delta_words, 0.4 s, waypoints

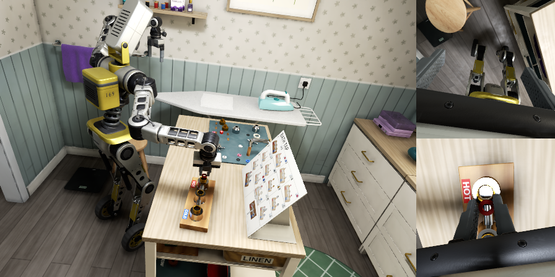R 67 734 885, 0 96 29, 100 0 3, 22. L -279 494 1687, 0 100 0, 73 0 -69, 110. Base. Camera 852, 6 53 84, 99 -11 0

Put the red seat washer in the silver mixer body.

R down 20 away 16 close 4 L away 1
